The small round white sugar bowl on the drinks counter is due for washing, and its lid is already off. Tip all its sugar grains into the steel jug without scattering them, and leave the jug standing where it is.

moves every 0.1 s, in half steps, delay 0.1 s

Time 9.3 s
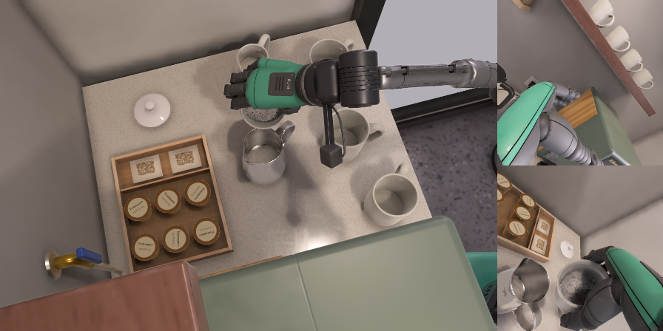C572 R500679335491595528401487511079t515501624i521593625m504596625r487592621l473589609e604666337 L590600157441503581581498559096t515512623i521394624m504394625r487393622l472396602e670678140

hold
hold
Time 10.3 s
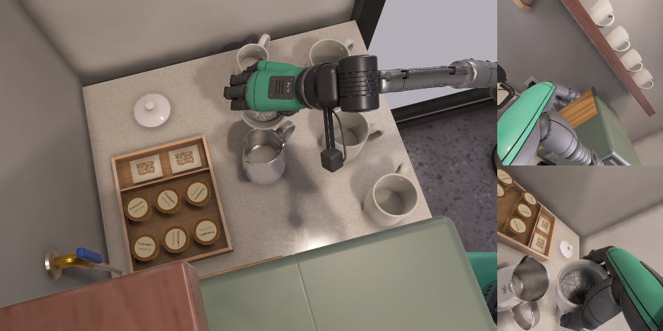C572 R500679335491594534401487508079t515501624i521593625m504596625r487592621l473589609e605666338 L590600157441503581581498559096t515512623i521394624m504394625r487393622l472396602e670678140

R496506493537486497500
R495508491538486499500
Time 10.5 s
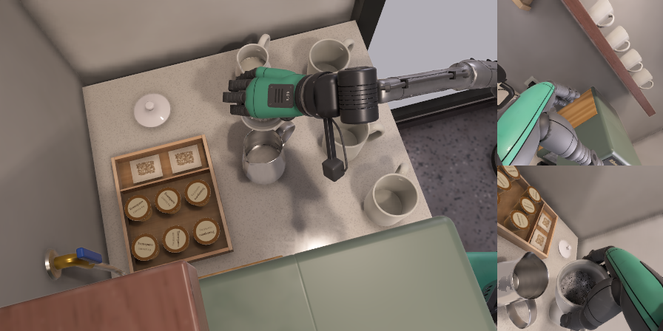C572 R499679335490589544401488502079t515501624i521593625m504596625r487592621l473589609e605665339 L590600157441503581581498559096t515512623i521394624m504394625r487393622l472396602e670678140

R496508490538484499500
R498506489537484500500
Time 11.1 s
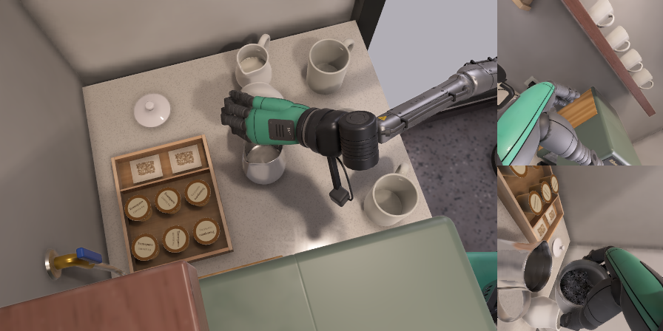C572 R498681333483567572402493483079t516501625i521593625m504596625r487591621l473589609e604660341 L590600157441503581581498559096t515512623i521394624m504394625r487393622l472396602e670678140

R499500493521492503500
R499500493520494501500
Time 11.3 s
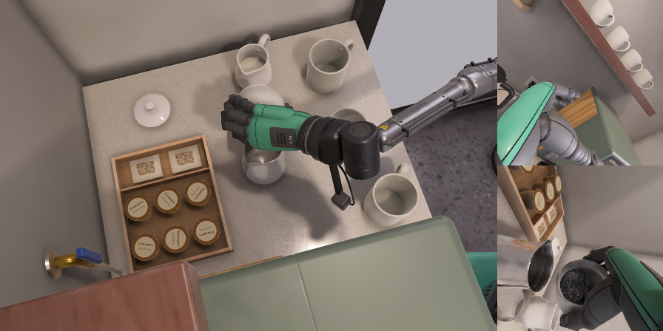C572 R498681332480561577402493480079t516501625i521593625m504596625r487591621l473589609e605660341 L590600157441503581581498559096t515512623i521394624m504394625r487393622l472396602e670678140

R502500493520494501500
R502500493520494501500
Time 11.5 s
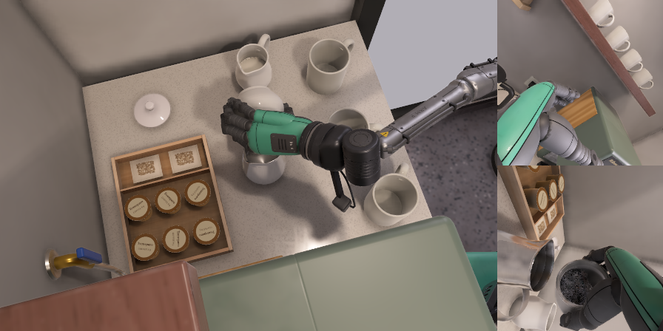C572 R497681332478555581403495477079t516501625i521593625m504596625r487591621l473589609e604659341 L590600157441503581581498559096t515512623i521394624m504394625r487393622l472396602e670678140

R502500493520494501500
R501500492520494501500
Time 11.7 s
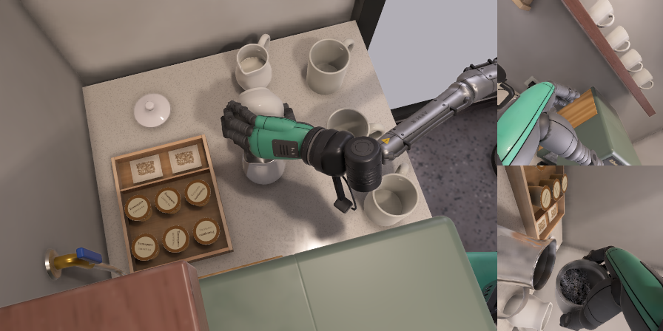C572 R497681331476549584403496475079t516501625i521593625m504596625r487591621l473589609e604659341 L590600157441503581581498559096t515512623i521394624m504394625r487393622l472396602e670678140

R502500493518494503500
R502500493520494504500
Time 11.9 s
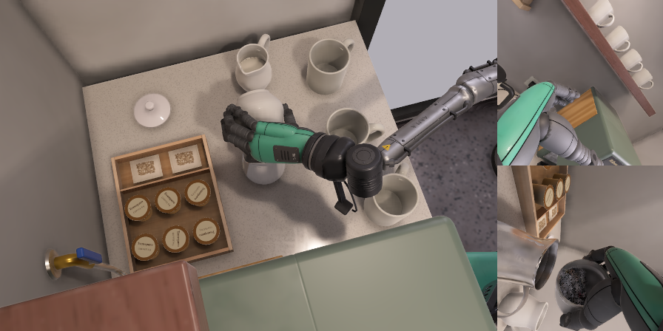C572 R497681331474543586404498472079t516501625i521593625m504596625r487591621l473589609e604659341 L590600157441503581581498559096t515512623i521394624m504394625r487393622l472396602e670678140

R502500493520494504500
R502500493520494504500
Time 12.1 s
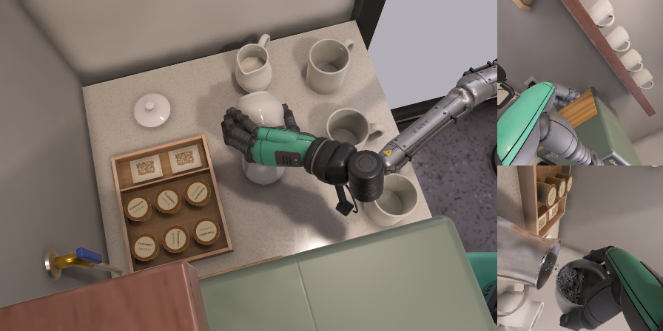C572 R497681330472537589405498470079t516501625i521593625m504596625r487591621l473589609e604659341 L590600157441503581581498559096t515512623i521394624m504394625r487393622l472396602e670678140

R503500492520494504500m500488500r502494500
R503500492521494503500
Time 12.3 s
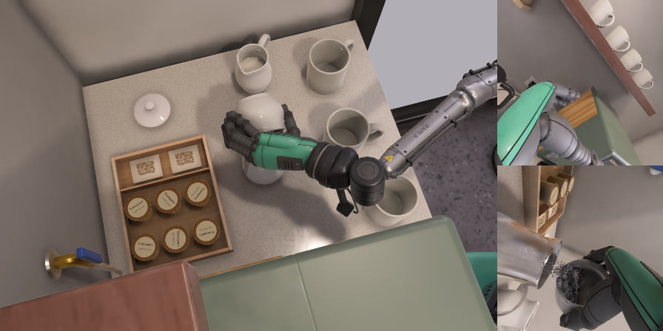C572 R497681329469531590405499468079t516501625i521593625m504596625r487591621l473589609e604659341 L590600157441503581581498559096t515512623i521394624m504394625r487393622l472396602e670678140

R502498493520494504500
R502496493520494504500
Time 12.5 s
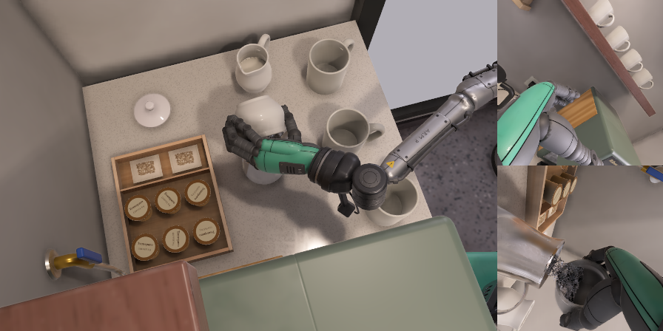C572 R497681329467524591406501466079t516501625i521593625m504596625r488591621l473589609e604659341 L590600157441503581581498559096t515512623i521394624m504394625r487393622l472396602e670678140

R502494493520494504500
R505494493520496504500
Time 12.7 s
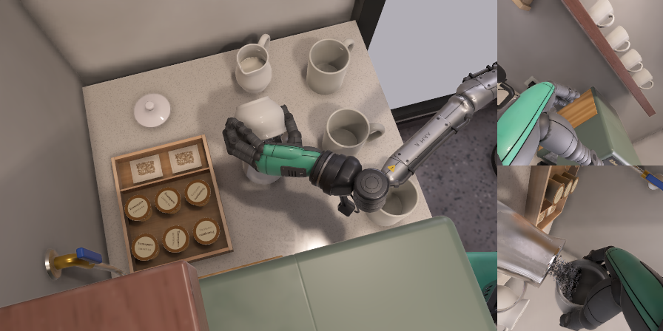C572 R497681328465517592407502464079t516501625i521593625m504596625r488591621l473589609e604659342 L590600157441503581581498559096t515512623i521394624m504394625r487393622l472396602e670678140

R503492495518496506500
R503492495518494506500
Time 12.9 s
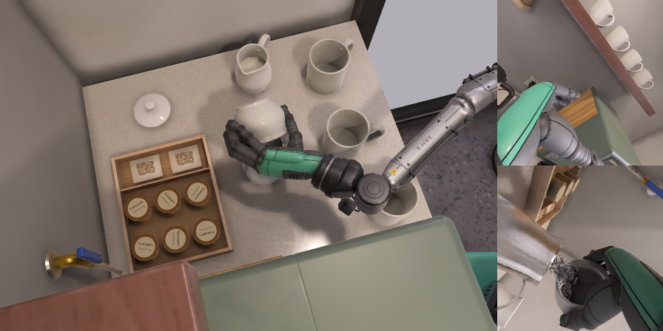C572 R498680327463510592407503463079t516501625i521593625m504596625r488591621l473589609e604659342 L590600157441503581581498559096t515512623i521394624m504394625r487393622l472396602e670678140

R503488495519494507500
R503490495521494506500
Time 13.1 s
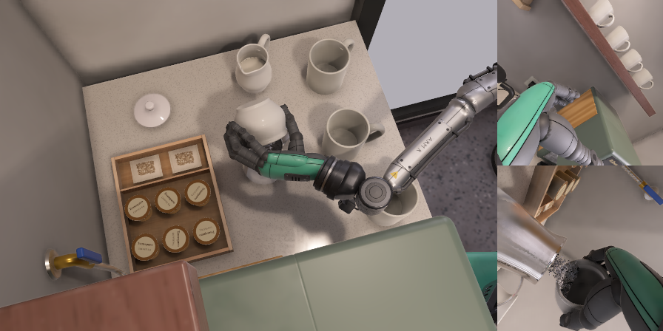C572 R498679327462505592408503462079t516501625i521593625m504596625r488591621l473589609e605658342 L590600157441503581581498559096t515512623i521394624m504394625r487393622l472396602e670678140

R503490495521496506500
R503488495522496507500
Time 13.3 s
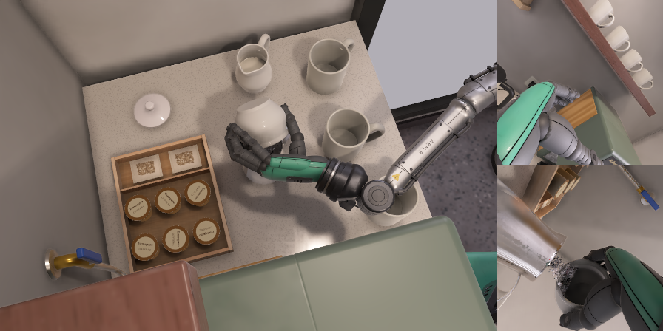C572 R498678326460498591409504460079t516501625i521593625m504596625r488591621l473589609e605658342 L590600157441503581581498559096t515512623i521394624m504394625r487393622l472396602e670678140

R505486493523494509500
R505486493525494510500
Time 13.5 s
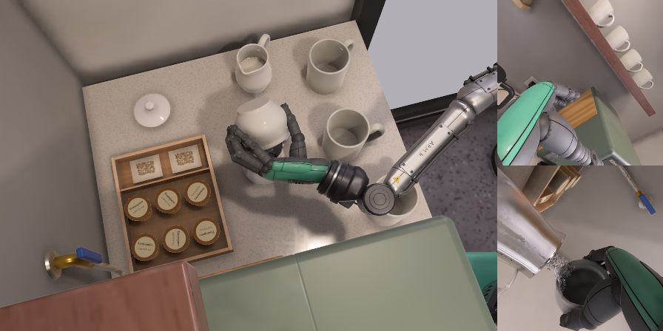C572 R498676325458488590409505458079t516501625i521593625m504596625r488591621l473589609e605658342 L590600157441503581581498559096t515512623i521394624m504394625r487393622l472396602e670678140

R503488495521494509500
R502490496515496508500
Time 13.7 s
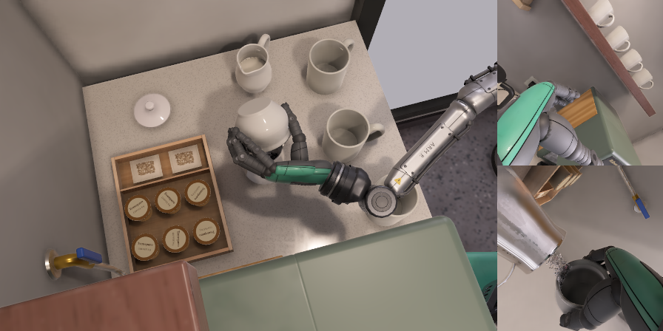C572 R498674325457479588410506457079t516501625i521593625m504596625r488591621l473589609e605657342 L590600157441503581581498559096t515512623i521394624m504394625r487393622l472396602e670678140

R502494499510498505500t499536497
R502498499
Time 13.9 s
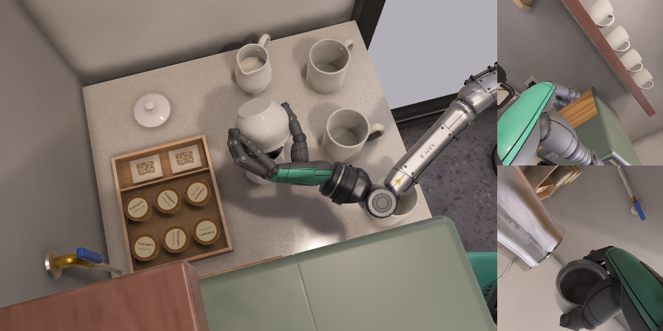C572 R498673324456474586411506456079t516501625i521593625m504596625r488591621l473589609e605657343 L590600157441503581581498559096t515512623i521394624m504394625r487393622l472396602e670678140

hold
hold
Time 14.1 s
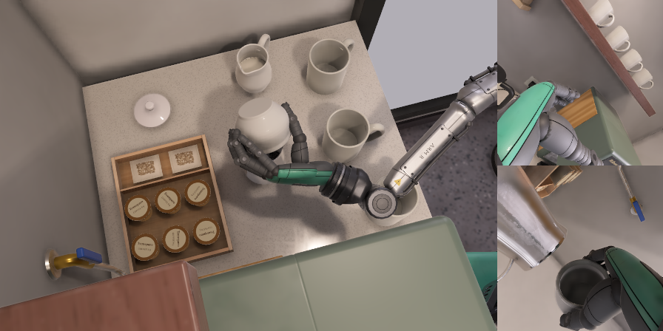C572 R499674324456473585410506456079t516501625i521593625m504596625r488591621l473589609e605658342 L590600157441503581581498559096t515512623i521394624m504394625r487393622l472396602e670678140

hold
hold
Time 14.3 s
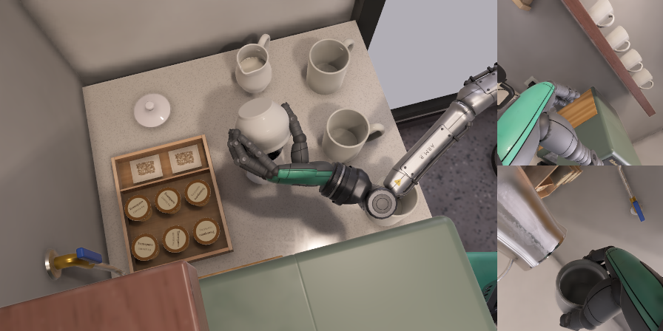C572 R499673324456473586410506456079t516501625i521593625m504596625r488591621l473589609e605658342 L590600157441503581581498559096t515512623i521394624m504394625r487393622l472396602e670678140

R501496502
hold
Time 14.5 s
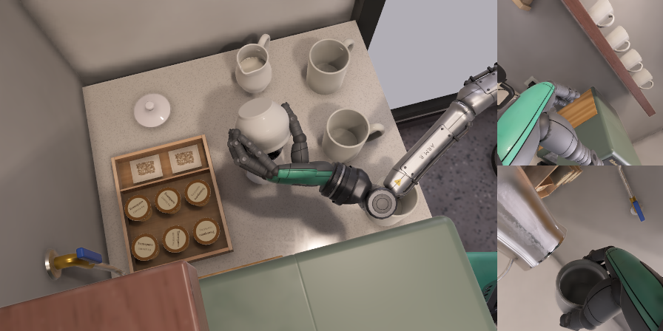C572 R499673324456473586410506456079t516501625i521593625m504596625r488591621l473589609e605658342 L590600157441503581581498559096t515512623i521394624m504394625r487393622l472396602e670678140

hold
hold
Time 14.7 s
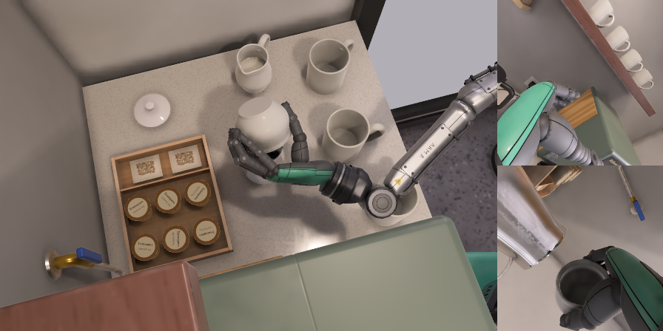C572 R499673324456473586410506456079t516501625i521593625m504596625r488591621l473589609e605657343 L590600157441503581581498559096t515512623i521394624m504394625r487393622l472396602e670678140

hold
hold
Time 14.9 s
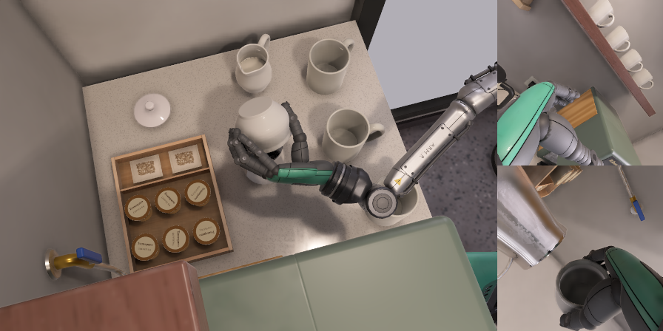C572 R499673324456473586410506456079t516501625i521593625m504596625r488591621l473589609e605657343 L590600157441503581581498559096t515512623i521394624m504394625r487393622l472396602e670678140

R500498500493500498500
R500498503486502496500
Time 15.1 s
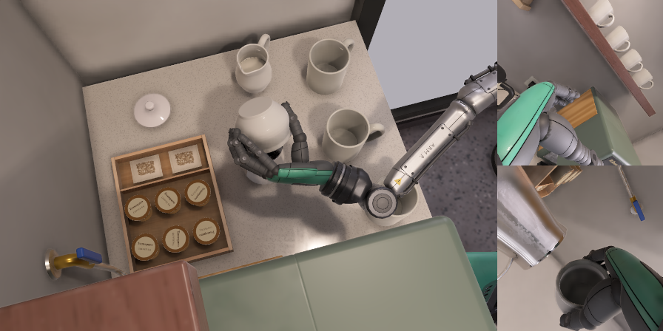C572 R499673324456473586410506456079t516501625i521593625m504596625r488591621l473589609e605657343 L590600157441503581581498559096t515512623i521394624m504394625r487393622l472396602e670678140

R497498505476504494500e497490503
R494498508469506492500
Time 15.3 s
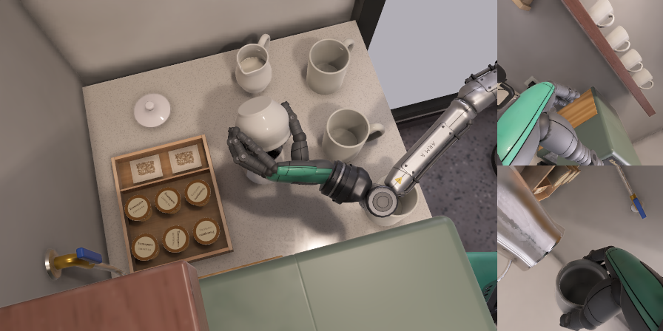C572 R498674325456479587410505456079t516501625i521593625m504596625r488591621l473589609e605657343 L590600157441503581581498559096t515512623i521394624m504394625r487393622l472396602e670678140

R492496509465506490500
R494498511462506490500
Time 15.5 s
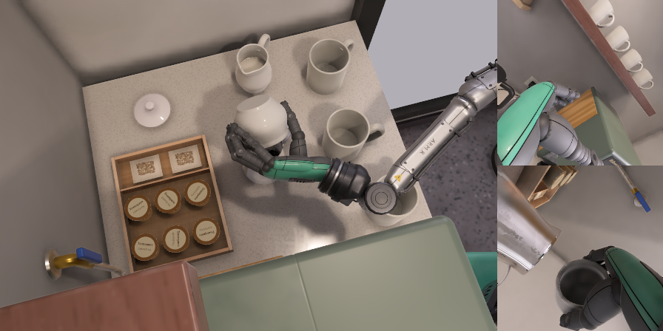C572 R498674326458490590409502458079t516501625i521593625m504596625r488591621l473589609e605656343 L590600157441503581581498559096t515512623i521394624m504394625r487393622l472396602e670678140

R494498511461506491500
R494496511461506491500
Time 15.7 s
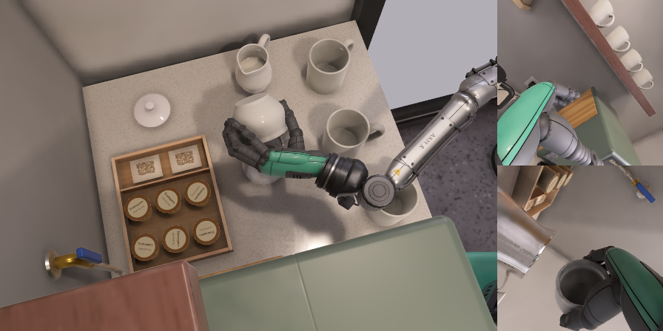C572 R497675327460504592408500460079t516501625i521593625m504596625r488591621l473589609e604655343 L590600157441503581581498559096t515512623i521394624m504394625r487393622l472396602e670678140

R494496511461506491500
R495498512461506491500e501482507
